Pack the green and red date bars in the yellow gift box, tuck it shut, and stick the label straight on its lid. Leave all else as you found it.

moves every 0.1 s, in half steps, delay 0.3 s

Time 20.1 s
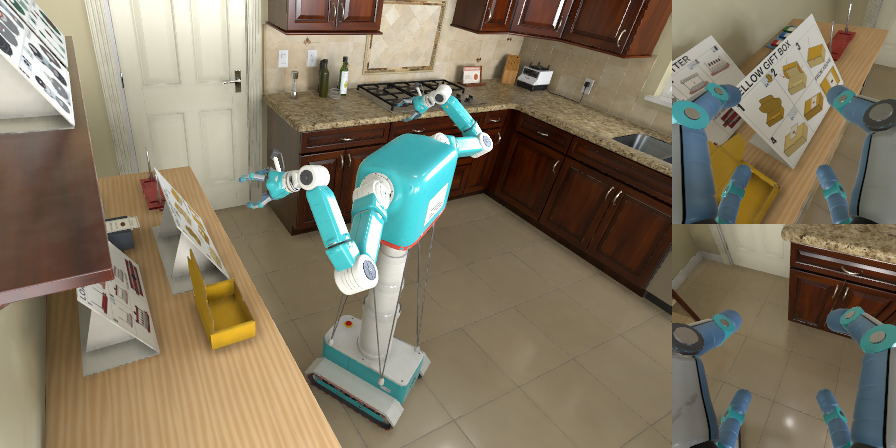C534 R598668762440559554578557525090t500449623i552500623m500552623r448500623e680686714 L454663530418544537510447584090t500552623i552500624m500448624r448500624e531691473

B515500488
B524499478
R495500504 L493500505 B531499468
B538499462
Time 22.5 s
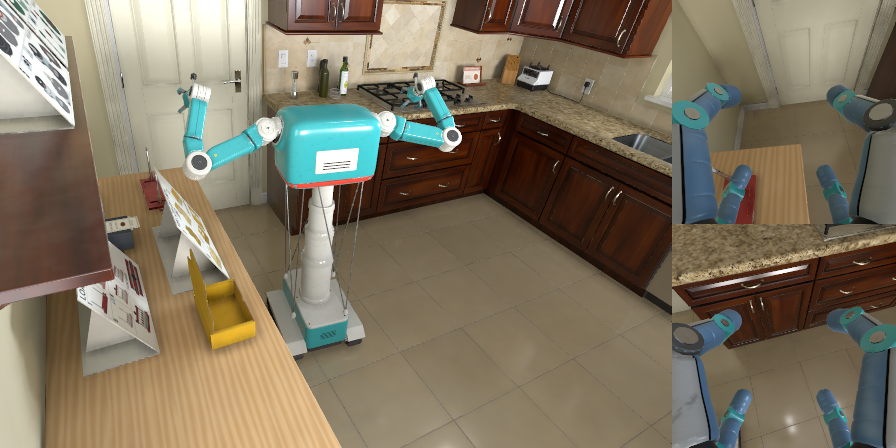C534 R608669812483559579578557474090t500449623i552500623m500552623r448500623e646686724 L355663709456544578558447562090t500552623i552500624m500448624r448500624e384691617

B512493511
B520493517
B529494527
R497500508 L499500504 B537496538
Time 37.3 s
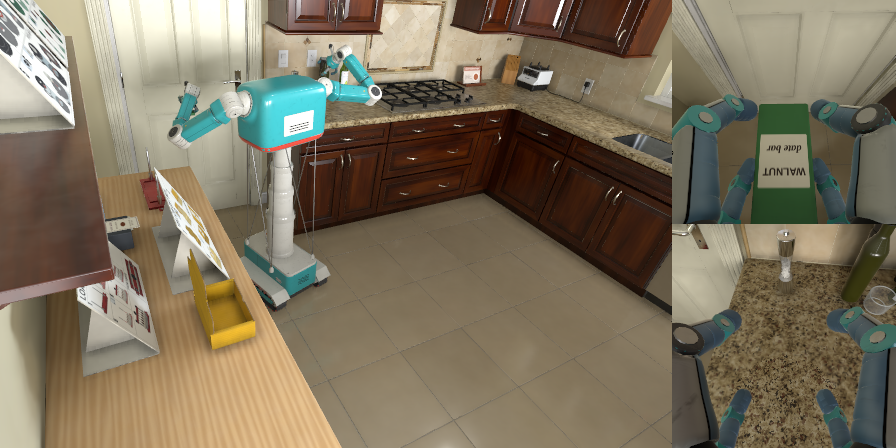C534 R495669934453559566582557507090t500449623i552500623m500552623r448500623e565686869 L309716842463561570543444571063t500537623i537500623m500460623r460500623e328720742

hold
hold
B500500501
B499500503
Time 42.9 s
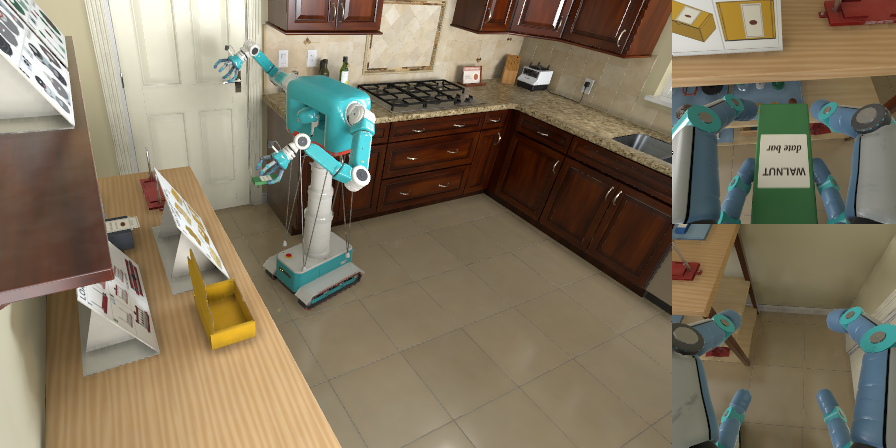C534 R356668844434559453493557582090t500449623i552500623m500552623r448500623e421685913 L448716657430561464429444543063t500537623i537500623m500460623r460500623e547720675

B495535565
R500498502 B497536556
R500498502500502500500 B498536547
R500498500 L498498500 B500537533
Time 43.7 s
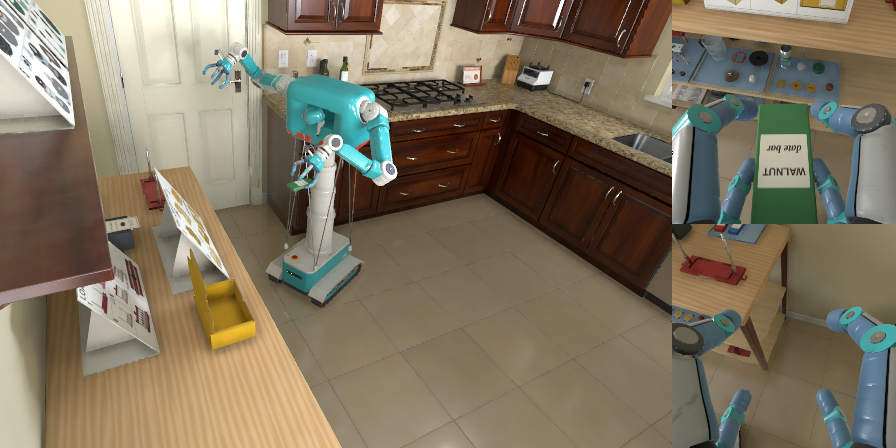C534 R352668816445559440476557578090t500449623i552500623m500552623r448500623e400686898 L480716653439561450422444527063t500537623i537500623m500460623r460500623e574720692

L496500496 B531538506
B541537515
B549537523
B556537532
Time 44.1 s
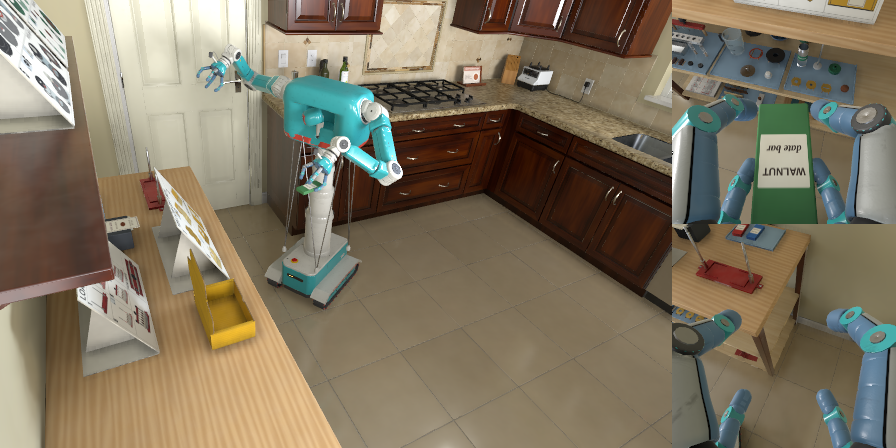C534 R347668795451559436469557576090t500449623i552500623m500552623r448500623e388686880 L490716643444561444419444520063t500537623i537500623m500460623r460500623e579720691

B561535538
B567536543
R500498498 B571537545
L504502495 B570535546
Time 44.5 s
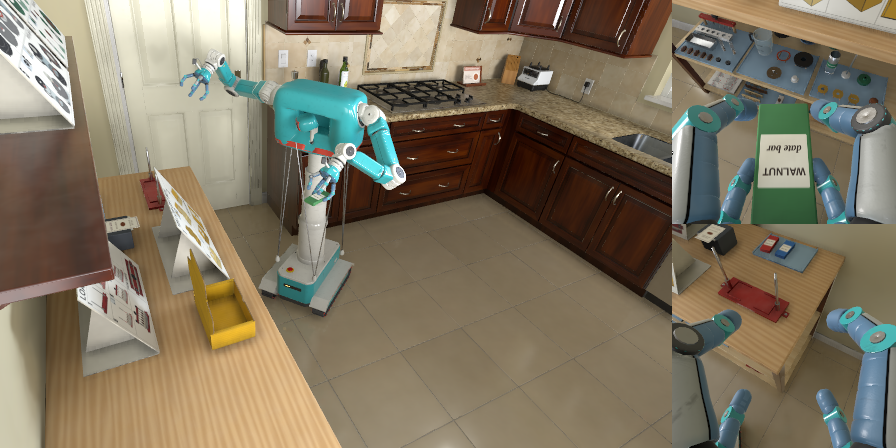C534 R338668750461559429458557571090t500449623i552500623m500552623r448500623e366686841 L502716621453561437417444508063t500537623i537500623m500460623r460500623e583720681

L502498501 B569535546
B566536540
B563537536
B556537533
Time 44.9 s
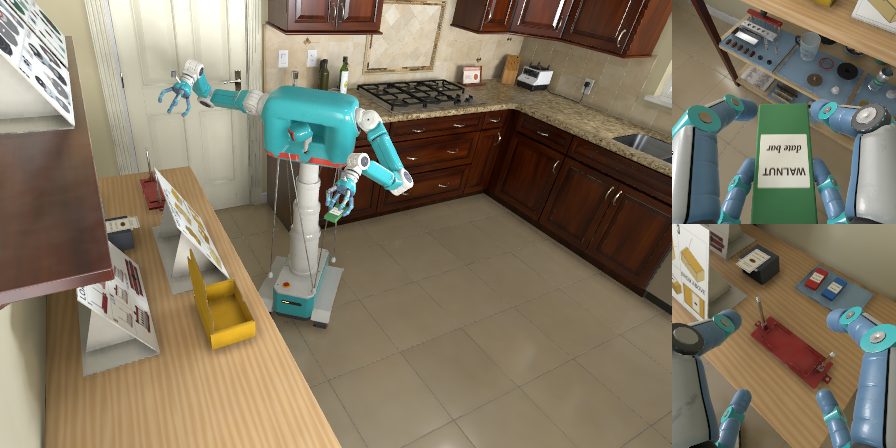C534 R337669689476559423445557561090t500449623i552500623m500552623r448500623e346685784 L522716596466561429417444491063t500537623i537500623m500460623r460500623e591720671

B550537525
R499498506 B540538516
R500496507 B530539506
L499494504500500500500 B520540496
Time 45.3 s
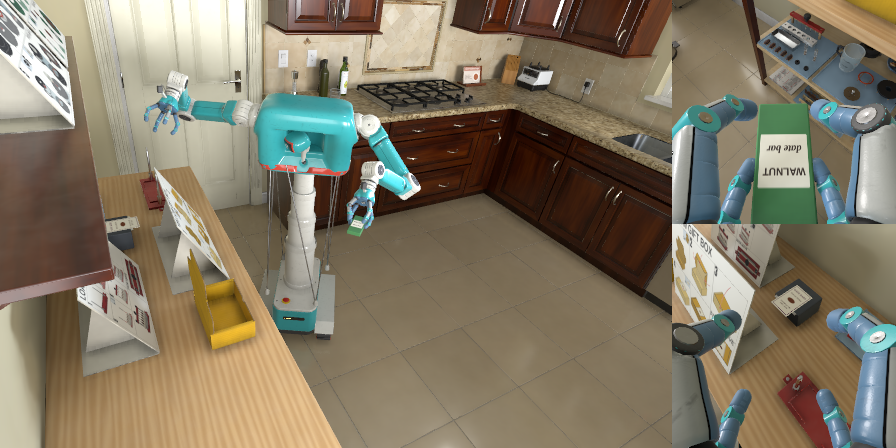C534 R343669641488559420436557552090t500449623i552500623m500552623r448500623e338685736 L541716578478562424420444478063t500537623i537500623m500460623r460500623e597720663

R498496509 B510541487
L498494506
hold
hold
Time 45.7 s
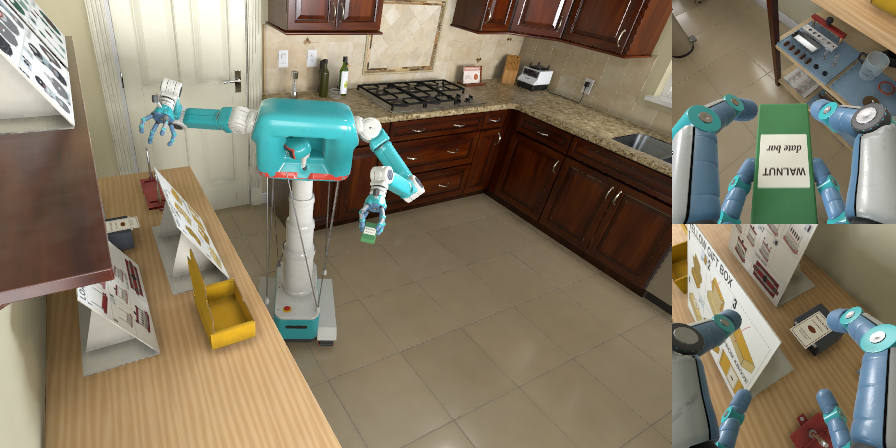C534 R347669622493559420433557548090t500449623i552500623m500552623r448500623e337686717 L549716571482562423421444474063t500537623i537500623m500460623r460500623e599720659

hold
hold
hold
hold
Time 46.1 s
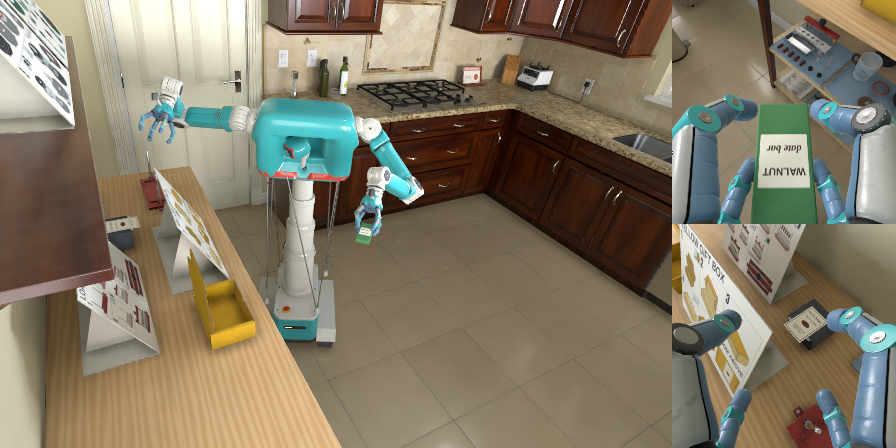C534 R345669628490559420435557550090t500449623i552500623m500552623r448500623e338686723 L544716569479562424420444477063t500537623i537500623m500460623r460500623e598720655

hold
R466526493500510500500 B500500500
R432552486500520500500
R418564482501524498500
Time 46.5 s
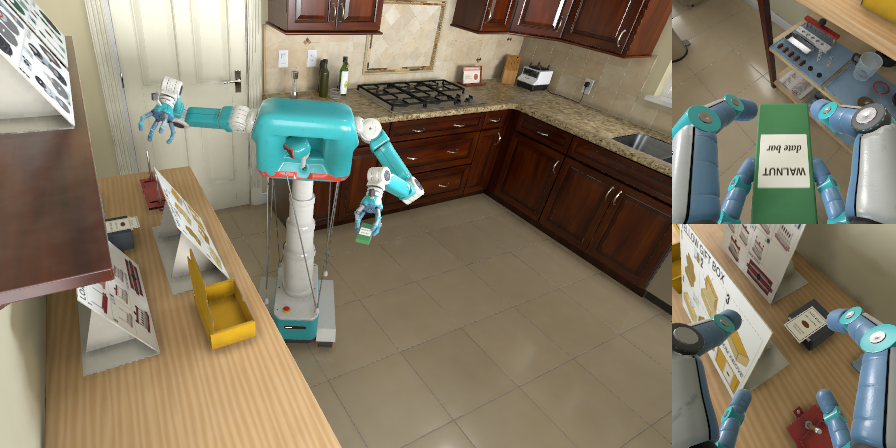C534 R345669628490559420435557550090t500449623i552500623m500552623r448500623e338686723 L544716569479562424420444477063t500537623i537500623m500460623r460500623e598720655

R423562478502522501500 L504498505
R426560480502522501500
R422560482500524500500
R418562484500524500500 L498496499
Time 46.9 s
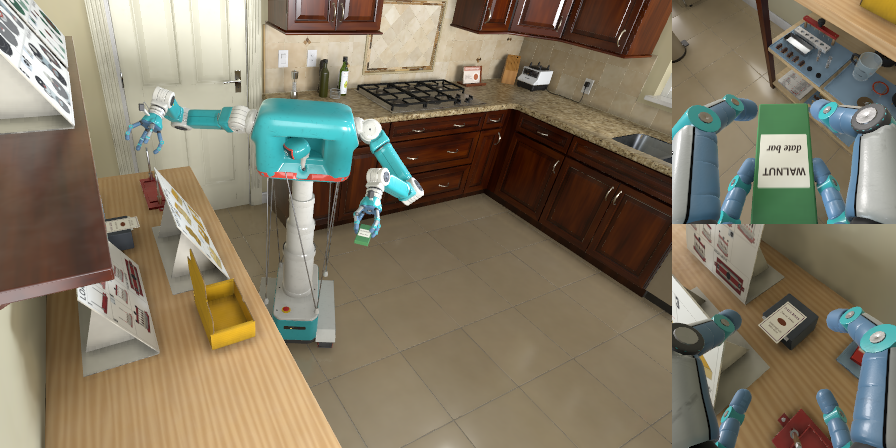C534 R328682623477560423444557561090t500449623i552500623m500552623r449500623e339690725 L544716568479562424420444477063t500537623i537500623m500460623r460500623e598720654

R418562484502524501500
R420560485502524501500 L499496502
R420560485500524500500e495508479 L497496500
R420560485500524500500
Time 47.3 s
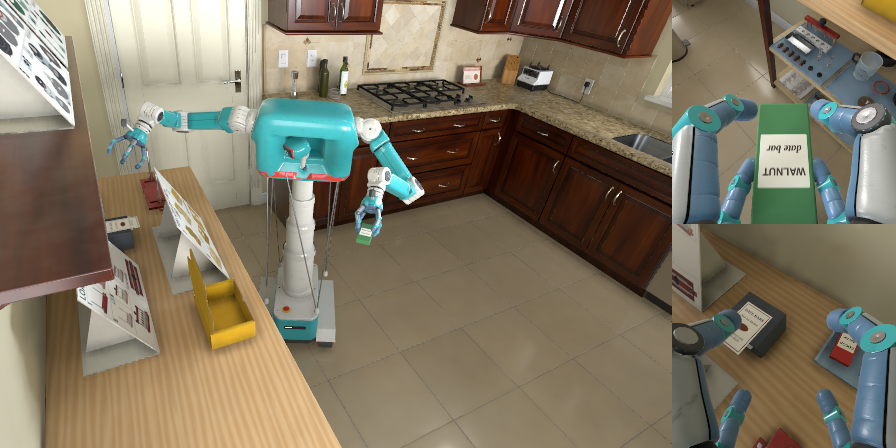C534 R310695619465560429456557570090t500449623i552500623m500552623r449500623e339693722 L545716569479562424420444477063t500537623i537500623m500460623r460500623e598720655

R420560485502524501500
R419558482502522501500
R422558482500522500500
R422560482500524500500
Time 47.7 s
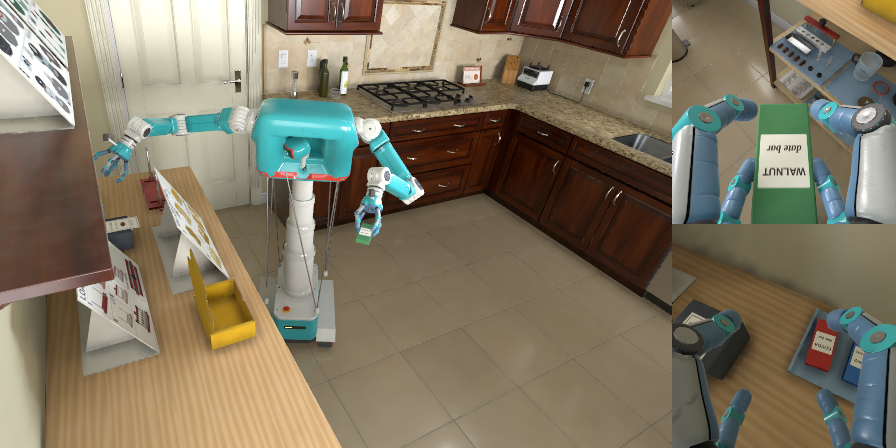C534 R292710616452561437470556577090t500449623i552500623m500552623r449500623e338695716 L544716569479562424420444477063t500537623i537500623m500460623r460500623e598720655

R421560481500524500500
R421558481500522500500
R427552482502522501500
R455532490
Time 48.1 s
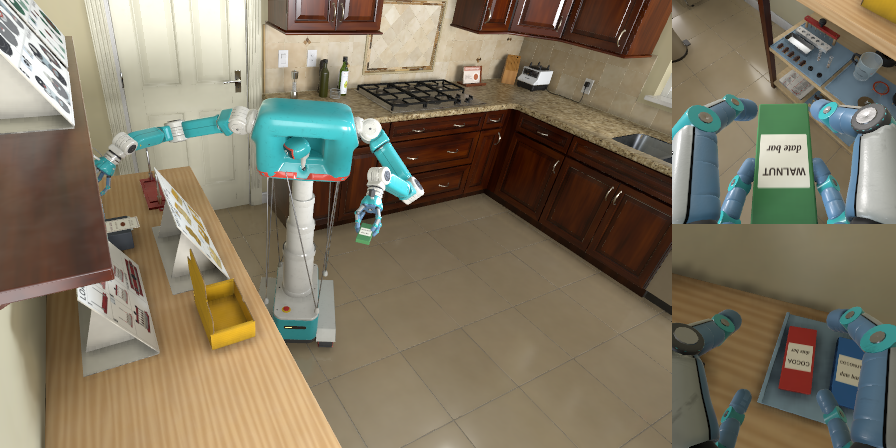C534 R274724611442562446484556581090t500449623i552500623m500552623r449500623e336699704 L544716569479562424420444477063t500537623i537500623m500460623r460500623e598720655

R487508498499504502500
hold
R502496501
hold
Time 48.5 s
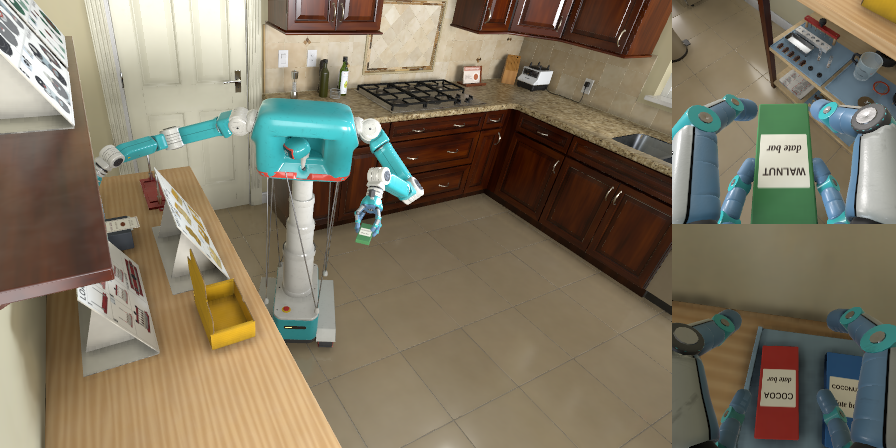C534 R263732609437562453492555583090t500449623i552500623m500552623r449500623e337701695 L544716569479562424420444477063t500537623i537500623m500460623r460500623e598720655

R501504498
R501530496500502500500
R499556492500506500500
R499558494
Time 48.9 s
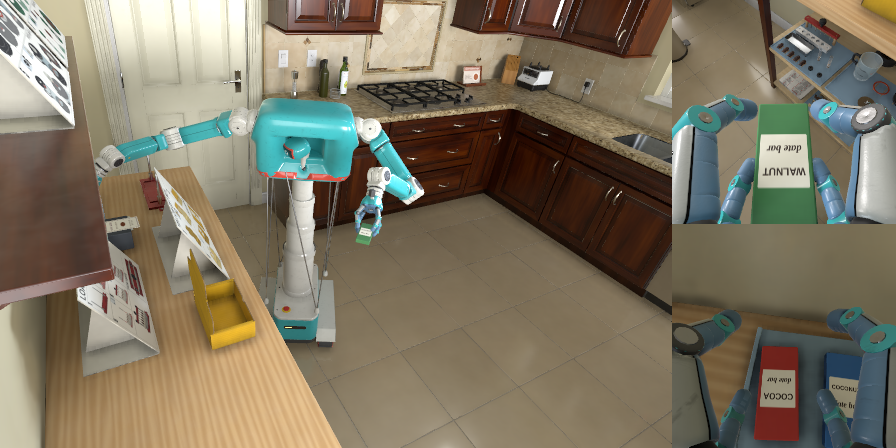C534 R264732609437561453492556583090t500449623i552500623m500552623r449500623e337702695 L544716569479562424420444477063t500537623i537500623m500460623r460500623e598720655

R501542498t500504500i495500500m500495500r505500500
R502522501t500512500i488500500m500488500r512500500
R502508501i488500500m500488500r512500500
R500502500t500509500i489500500m500489500r511500500
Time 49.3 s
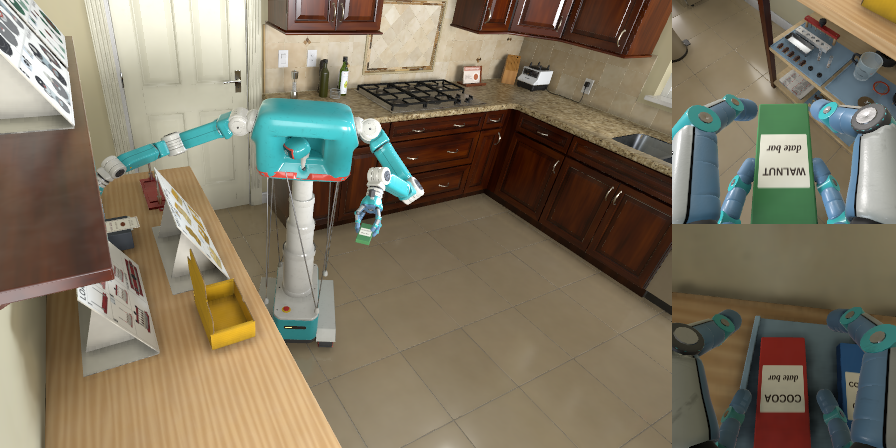C534 R263743608436561454494556583088t500449623i551500623m500551623r449500623e339707691 L544716569479562424420444477063t500537623i537500623m500460623r460500623e598720655

R501502498i495500500m500501500r499500500
R501502498t500501500i498500500m500497500r503500500
R501504498t500503500i494500499m500491499r509500499
R501506498t500508498i488500497m500484497r516500497
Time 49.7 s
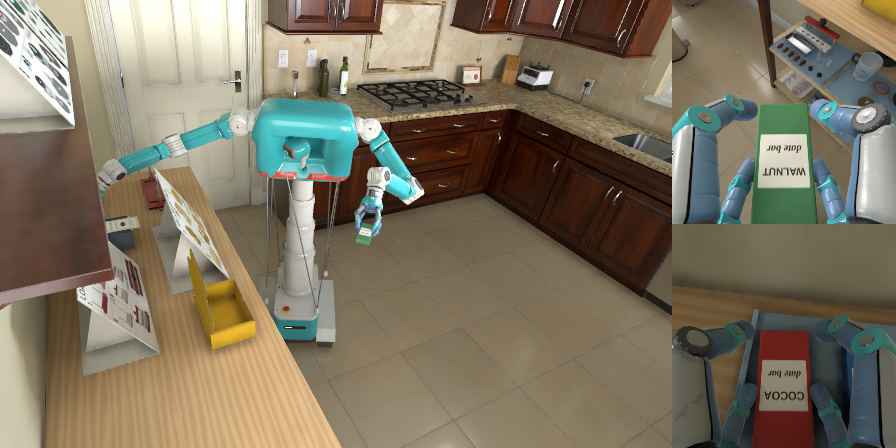C534 R264745607436561454494555583068t500461623i538500623m500542623r458500623e340708691 L544716569479562424420444477063t500537623i537500623m500460623r460500623e598720655

R501506498t500510498i485500496m500481496r518500496
Ri489500497
Rt500495501i508500502m500495500r504500500
Rt500493502m500494501
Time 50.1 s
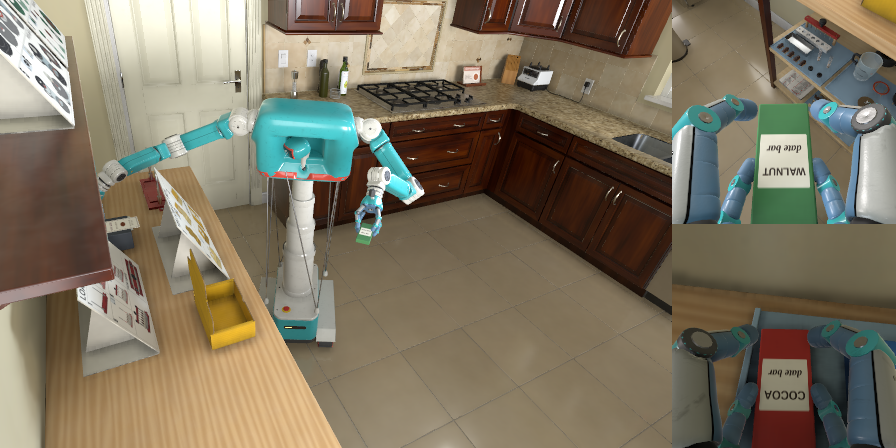C534 R264746607435561454494555583060t500468622i529500621m500541623r460500623e340708690 L545716569479562424420444477063t500537623i537500623m500460623r460500623e598720655

Ri511500503m500493501r505500501
R502500501m500491500r506500500
R500488500m500490499r507500500
R500470500m500489499r508500499
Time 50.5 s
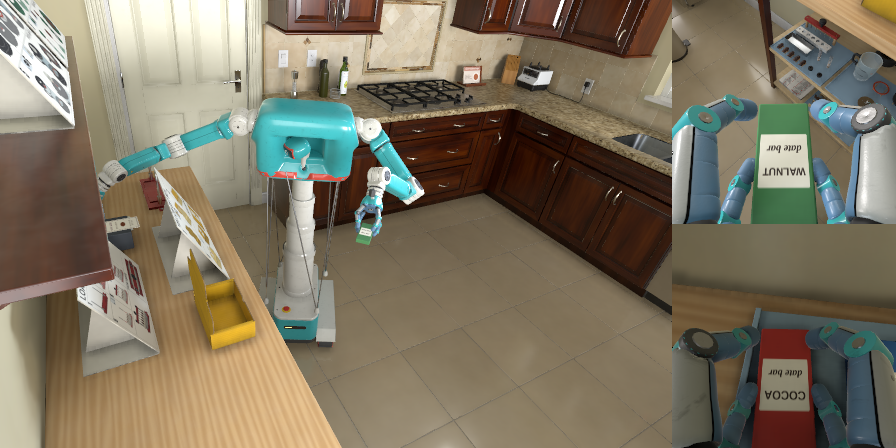C534 R264746607435561454494555583065t500464623i535500623m500542624r459500623e340708690 L545716569479562424420444477063t500537623i537500623m500460623r460500623e598720655

R500440500m500488499r509500499
R503420500m500488498r510500499
R520414489m500487498r511500499e489470505
R541414477m500486497r512500498
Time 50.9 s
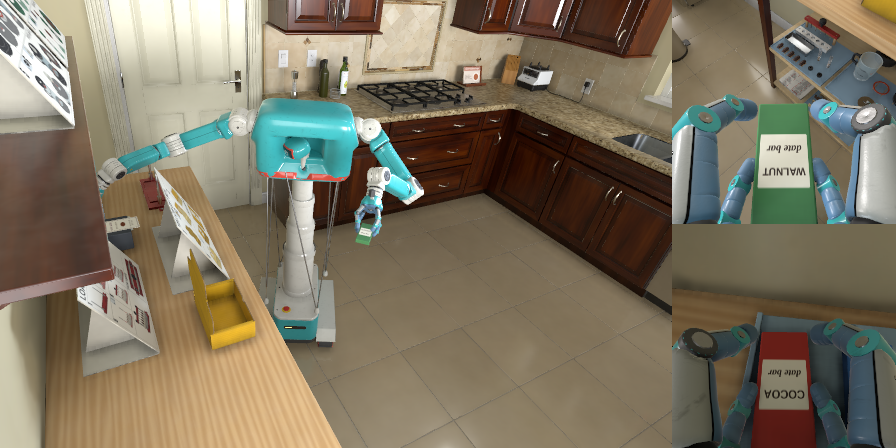C534 R264740607436561454494555583065t500464623i536500623m500541624r458500624e338705692 L544716569479562424420444477063t500537623i537500623m500460623r460500623e598720655

R558422467m500486497r514500498
R569432461m500485497
R573438459m500485497r516500497
R574438457m500484497
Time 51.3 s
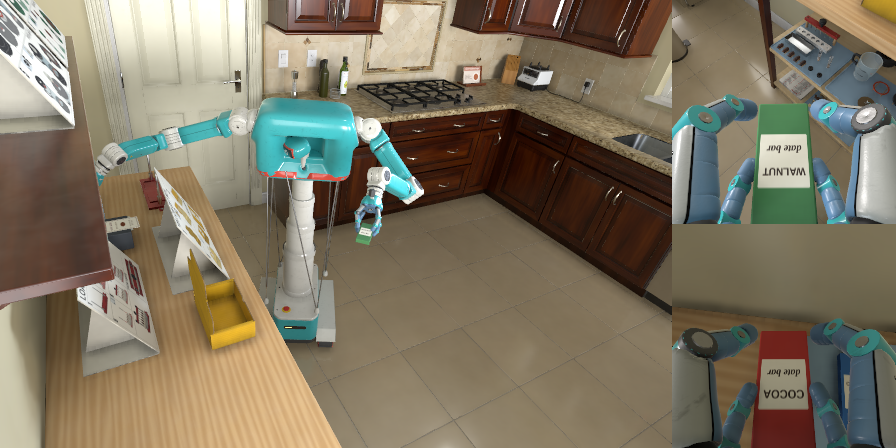C534 R272722602436561454494556583064t500464623i536500623m500540624r458500624e336699692 L544716569479562424420444477063t500537623i537500623m500460623r460500623e598720655

R575438460r517500496
R575438463501498498500m500483496r518500496
R574438464501496498500r519500496
R577436464500494500500m500482496
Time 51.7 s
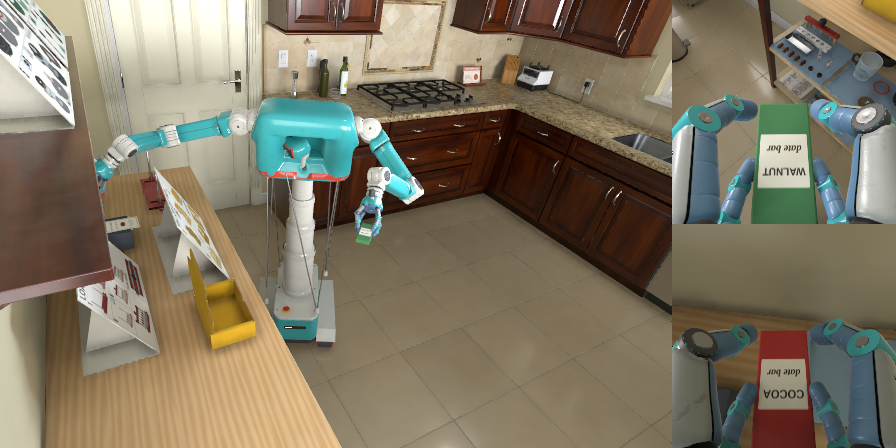C534 R289709593436561454494556583063t500464623i536500623m500540624r458500624e335695686 L544716569479562424420444476063t500537623i537500623m500460623r460500623e598720655

R578438467500494500500m500481495r520500495
R578438469501492498500r521500495e505480455
R581440472501490498500m500480495
R583442473500490500500r522500494
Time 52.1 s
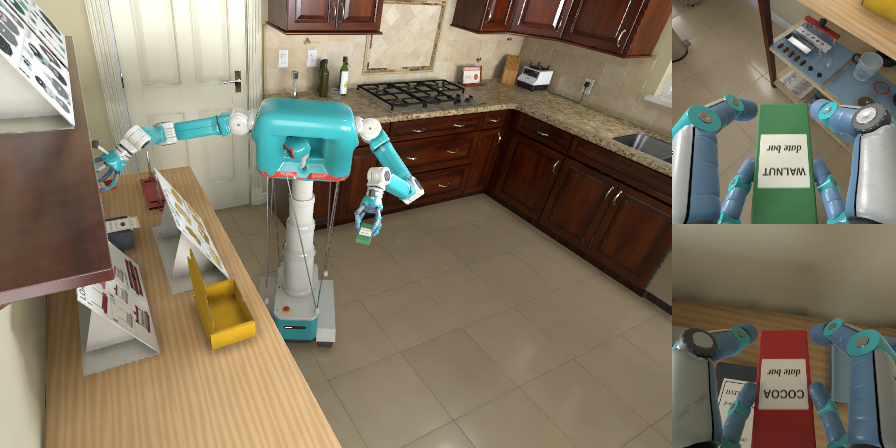C534 R306696585438562452491555583063t500464623i536500623m500540624r459500624e335688678 L544716569479562424420444477063t500537623i537500623m500460623r460500623e598720655

R585442477500488500500m500479495r523500494 L499496502
R587446478501486498500m500478494e507460466
R589448482500484500500r524500493e509454463
R591450486500484500500m500477494r525500493e510456465
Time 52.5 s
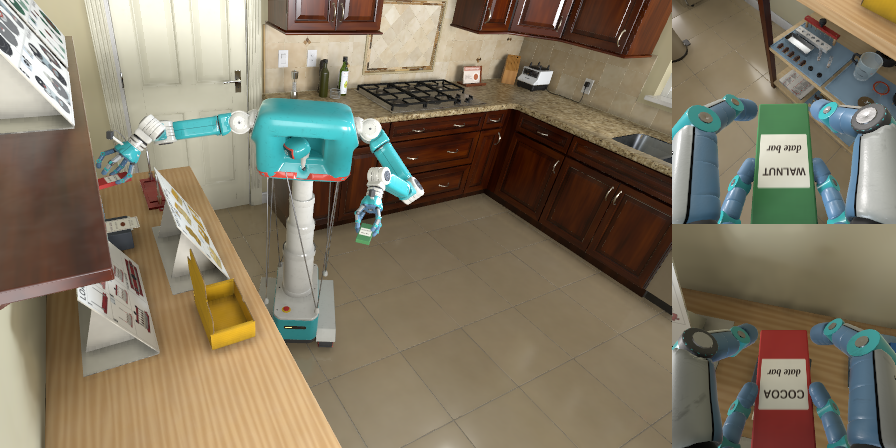C534 R325684578442562448485555582063t500464623i536500623m500540623r459500623e337683668 L544716569479562424420444477063t500537623i537500623m500460623r460500623e598720655

R594458488501482498500e514466463
R593458493500478500500m500476493r526500492e513464468
R596466497500476500500m500475493e514472470 Le499500504
R598472501500476500500r527500492e515474472 Le500504503
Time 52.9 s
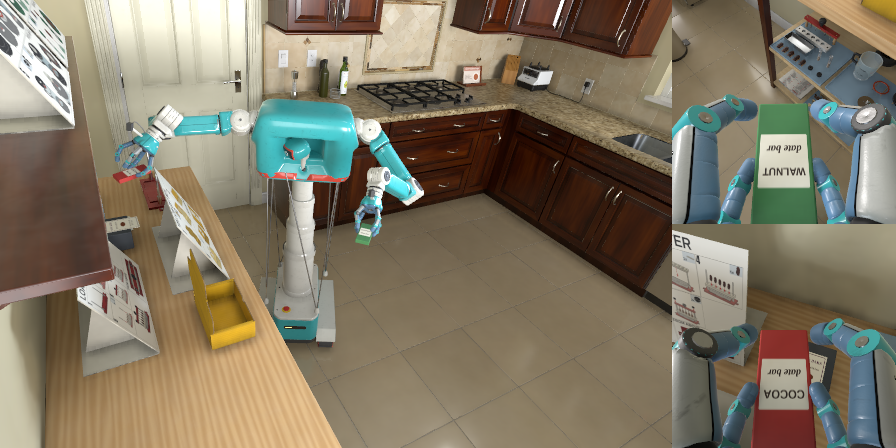C534 R345674574449563442475554580063t500464623i536500623m500540623r459500623e339674660 L544716569479562424420444476063t500537623i537500623m500460623r460500623e598720654

R600478500500474500500m500474493e516480470
R601482503498474499500m500474492r528500491e517476473
R600488507498472499500m500473492e519486469
R602492508498472499500r529500491e521500463
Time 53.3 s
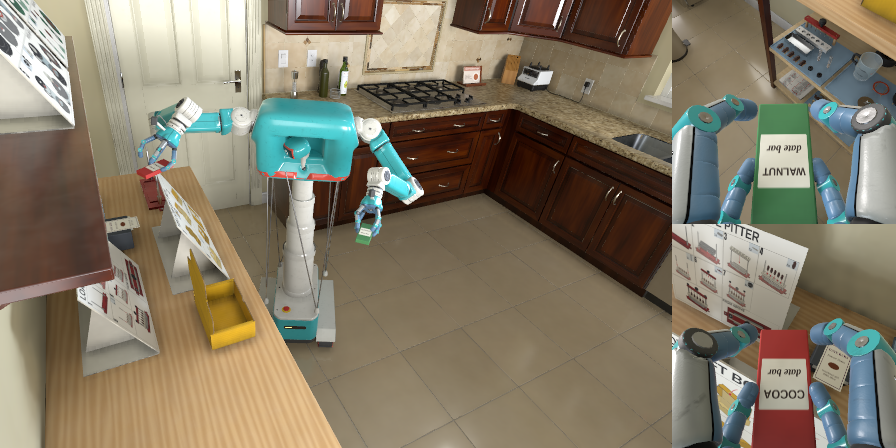C534 R367668573460563433460554574063t500464623i536500623m500540623r460500623e343668653 L544716569479562424420444477063t500537623i537500623m500460623r460500623e598720655

R602498508498472499500m500472491e520492468
R601504510498470499500m500471491r530500490e521492471
R601506513498470499500r531500490
R594506513500474497500m500470490
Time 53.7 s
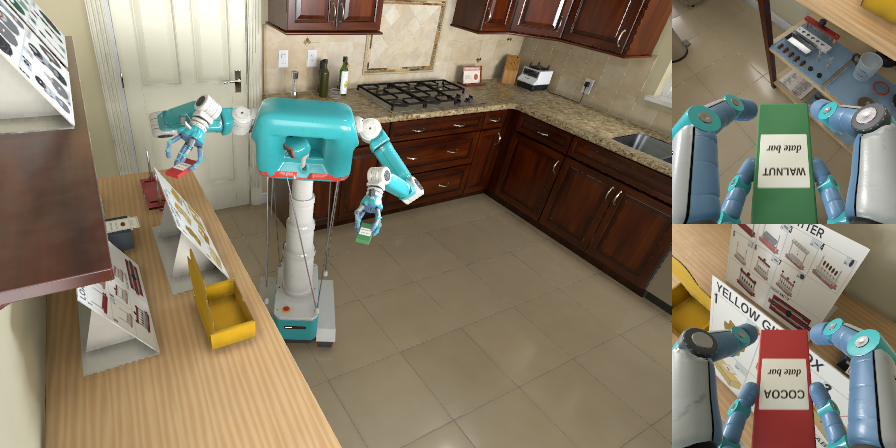C534 R390667574475562425445555563063t500464623i536500623m500540623r460500623e347666646 L544716569479562424420444477063t500537623i537500623m500460623r460500623e598720655

R557502509500484497500r532500489
R519498504m500469490
R500498503500498500500m500469489r533500489
Rm500468489
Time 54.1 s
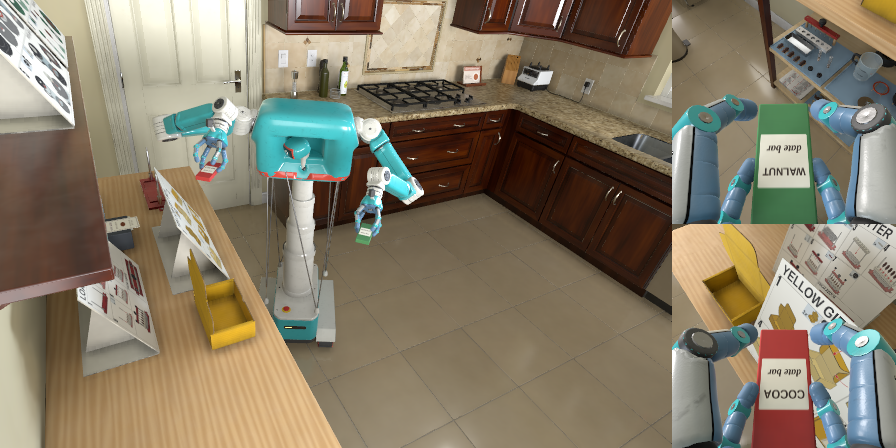C534 R409668576490562422436556552063t500464623i536500623m500540623r460500623e353667638 L544716569479562424420444477063t500537623i537500623m500460623r460500623e598720655

Rr534500488
R499496502m500467488
Rr535500488 B501501501
Rm500466488r535500487 B502501503
